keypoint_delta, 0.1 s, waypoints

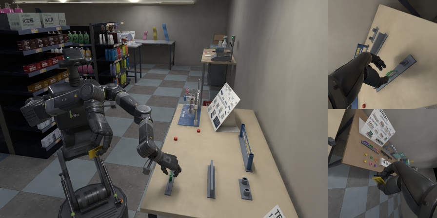R -238 476 696, -27 91 -32, 76 0 -65, 6, tips 15 35 124, 23 56 125, 6 56 125, -10 43 56, -22 42 51. L 42 759 919, 8 91 41, -98 0 19, 26, tips 15 -27 125, 24 -67 126, 7 -67 125, -10 -40 66, -21 -39 60. Base. Camera 827, 0 40 92, 100 -1 0

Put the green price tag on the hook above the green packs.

R501500500504499497494499505t500510497i499494498m499496498r500500500l501499501 L504526513496499501505499500t499500500i500500500m500500500r500499499l500499500 B500500500
